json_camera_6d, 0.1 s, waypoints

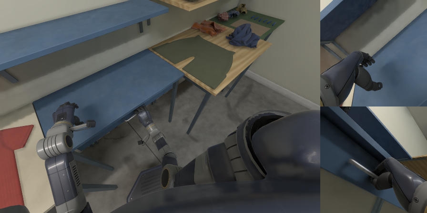R -160 32 784, -57 -42 71, -22 -76 -62, 0, tips 15 42 122, 21 48 125, 5 45 123, -12 49 119, -28 55 108. L -397 41 573, -22 15 96, 40 91 -5, 68, tips 15 -5 124, 21 -88 126, 4 -88 125, -12 -89 121, -27 -89 109. Base. Head -18 56. Camera 1374, 0 -56 -83
{"right": {"position": [-0.160, 0.032, 0.784], "rotation": [-0.795, 0.503, -0.339, -0.216, -0.758, -0.616], "gripper": 0.000, "thumb": [0.015, 0.042, 0.122], "index": [0.021, 0.048, 0.125], "middle": [0.005, 0.045, 0.123], "ring": [-0.012, 0.049, 0.119], "little": [-0.028, 0.055, 0.108]}, "left": {"position": [-0.397, 0.041, 0.573], "rotation": [0.888, -0.379, 0.259, 0.404, 0.914, -0.049], "gripper": 0.068, "thumb": [0.015, -0.005, 0.124], "index": [0.021, -0.088, 0.126], "middle": [0.004, -0.088, 0.125], "ring": [-0.012, -0.089, 0.121], "little": [-0.027, -0.089, 0.109]}, "base": [0.000, 0.000, 0.000], "head": [-0.315, 0.976]}

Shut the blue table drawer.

{"right": {"position": [-0.161, 0.030, 0.780], "rotation": [-0.791, 0.503, -0.349, -0.210, -0.758, -0.617], "gripper": 0.000, "thumb": [0.019, 0.065, 0.111], "index": [0.020, 0.037, 0.120], "middle": [0.005, 0.045, 0.122], "ring": [-0.012, 0.053, 0.120], "little": [-0.028, 0.058, 0.109]}, "left": {"position": [-0.398, 0.042, 0.572], "rotation": [0.891, -0.374, 0.258, 0.399, 0.916, -0.048], "gripper": 0.068, "thumb": [0.015, -0.005, 0.124], "index": [0.021, -0.088, 0.126], "middle": [0.004, -0.088, 0.125], "ring": [-0.013, -0.089, 0.122], "little": [-0.028, -0.091, 0.109]}, "base": [0.000, 0.000, 0.000], "head": [-0.312, 0.975]}
